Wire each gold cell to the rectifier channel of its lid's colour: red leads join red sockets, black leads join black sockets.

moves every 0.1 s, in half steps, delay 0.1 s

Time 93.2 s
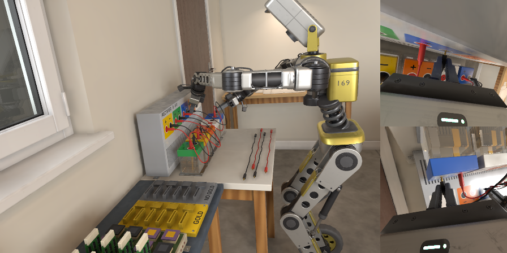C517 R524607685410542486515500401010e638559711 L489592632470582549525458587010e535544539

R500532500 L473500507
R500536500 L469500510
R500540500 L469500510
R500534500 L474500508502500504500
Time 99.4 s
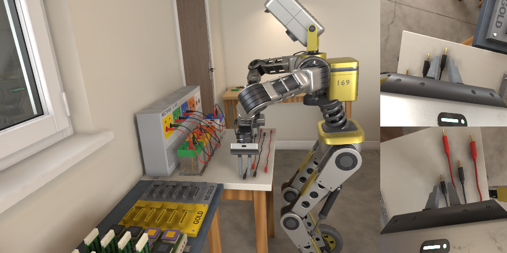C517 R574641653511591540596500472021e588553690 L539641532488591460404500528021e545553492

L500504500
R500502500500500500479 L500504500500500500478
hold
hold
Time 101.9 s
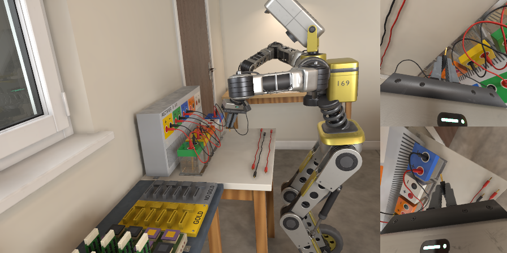C517 R549595670466592520586522546010e619533707 L532605595469591527407476473010e537545509

R461484523495468509500 L488486591532482509500
R461486523495468509500 L487488590532482509500
R458488524495470509500 L487490590532484509500
R455490525496470507500 L487490590533484510500e497526561
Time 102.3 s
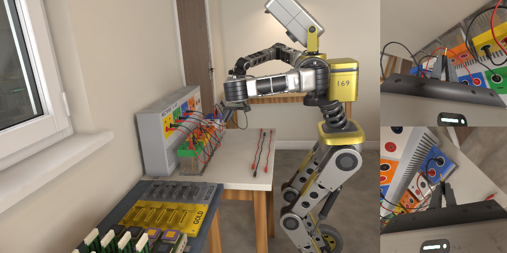C517 R541592675457590508572529563010e625535709 L530602615459581542413479455010e535550521

R455492525496468507500 L485492589533482510500
R454494524497468510500e496502500 L484496586532482509500
R450494526496470511500e489504498 L481498584532484509500
R448496525495470509500e483506497 L477500582531484511500
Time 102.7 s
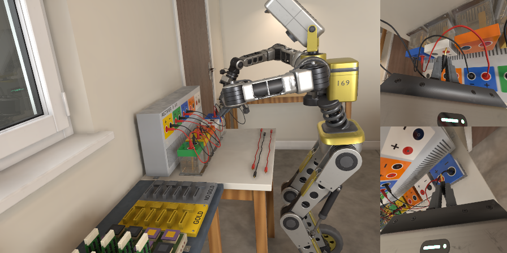C517 R531590680451587495554535576010e625536709 L526601634447566553421485440010e535556534

R443502527495468509500e469510493 L475504578531482511500
R438502526497468510500 L473506574532482509500
R439506525497472510500 L469510561530484508500
R444506520498478508500 L469512545524488507500
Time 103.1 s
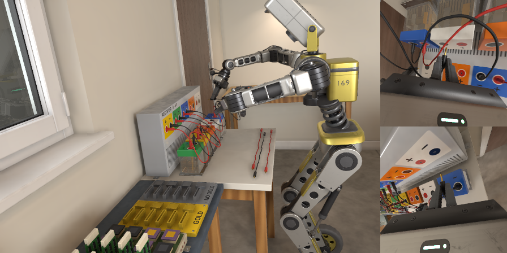C517 R518590686449584480534541585010e619538708 L521601650436550559430495429010e538566547

R457506514498486503500 L475512527513492505500
R472506509 L483510513505496503500
R485504505 L490506506
R494502503 L495502501
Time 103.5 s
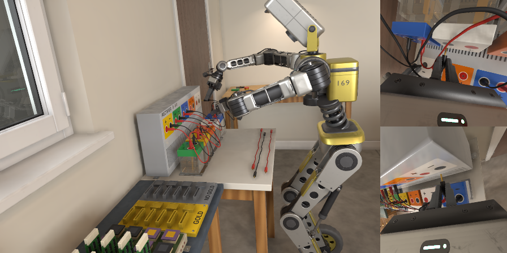C517 R510592689449582475525543587010e611541705 L516604656432542560434500425010e542572552

hold
L498500499
hold
hold
hold
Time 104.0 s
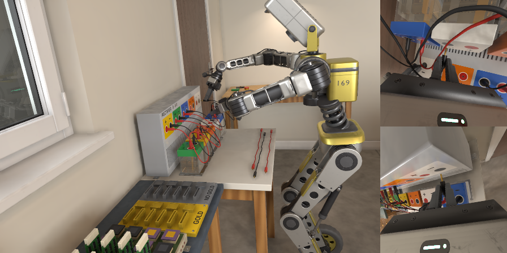C517 R510592689449582475526543587010e610541705 L516604656432542560434500425010e542572552

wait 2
R495500501 L498506499
R488500505 L497510501
R486502504 L497512501
R486502504 L500512500
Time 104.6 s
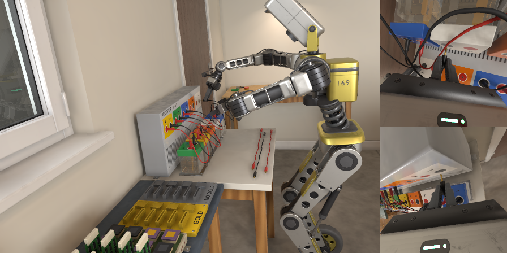C517 R509592689449582475526542587010e609541704 L515605656432542560434500425010e542572552

R486500504 L502516501
R486500504 L500516500
R489500503 L500512500
hold
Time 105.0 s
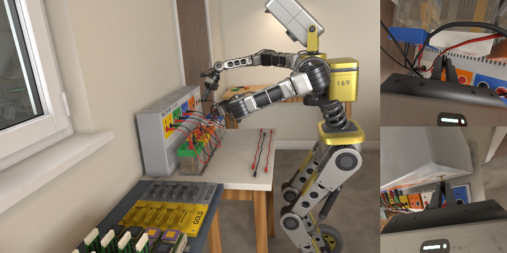C517 R506592690449582475526542587010e606542703 L516607656432542560434500425010e543574552

hold
hold
R485500505 L500518500e501500503
R473500507 L500532500
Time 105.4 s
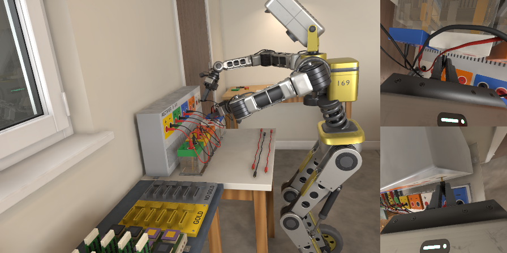C517 R506592690449582475526542587010e605542703 L516608656432542560434500425010e543574552

R470500508 L500538500
R470500508 L500540500
L500534500
R477500507e493496496 L500532500
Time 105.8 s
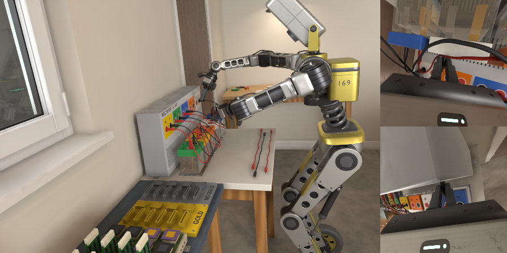C517 R503592691451583474526542587010e601543700 L516610656431539560434499425010e544576553

R491500504e510492506 L500514500
R503500499e522494513 L500498500
R506500497e519496511 L500494500
hold
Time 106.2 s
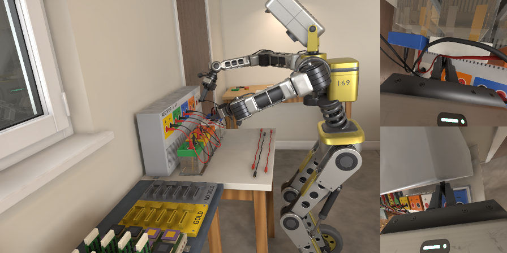C517 R503592691449582475526542587010e603542701 L515610656432541560434500425010e543575552

hold
hold
R505498499500498500511 L500494500500500500511
hold
R504498498500500500500
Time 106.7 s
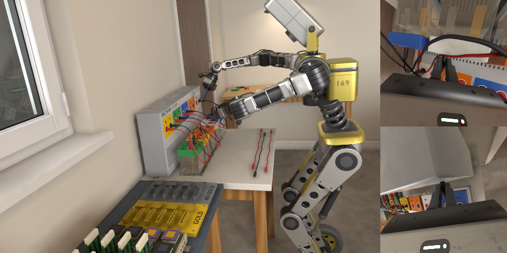C517 R503592691449582475525542587019e604541702 L515610656432543560434500425010e543575552

R500502500
R502500501 L502502497
R517488503 L515494483
R535474504500502500500 L528486468
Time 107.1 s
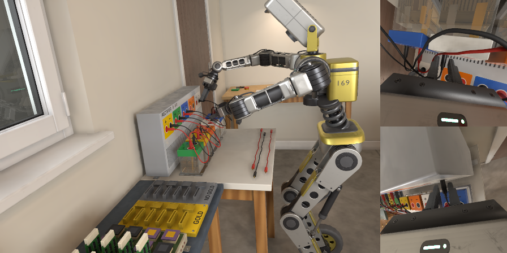C517 R504592691449582475525542587021e604541702 L516609656432542560434500425021e543574552

R555464502501510498500 L540480444489506498500e481480454
R568464498503520495500 L545478427480512495500e473460443
R570472492504526493500 L540480419472516493500
R563484491505530491500 L534488423468516491500
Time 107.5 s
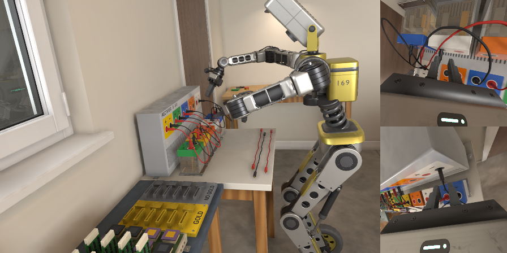C517 R515585691448583480532541585021e615537706 L523605645435548560431496428021e539570543

R555494489504532489500 L526494425467518490500
R552498487503532490500 L521498429467518490500
R550504485503532490500e524486503 L520500431467518490500e491450455
R549508487505532491500 L518502434467518490500e494450459
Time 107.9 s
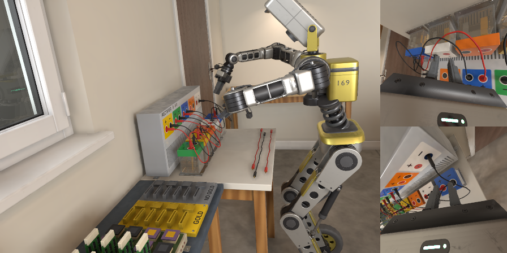C517 R527583688451587494553535577021e624535709 L529604629447565554421486440021e535561531

R548510486505530491500 L515506435468518491500e497454461
R544512484503530490500 L513508434468518491500
R544516484503532490500 L514508436467518490500
R544518484506532490500 L513508438467518490500
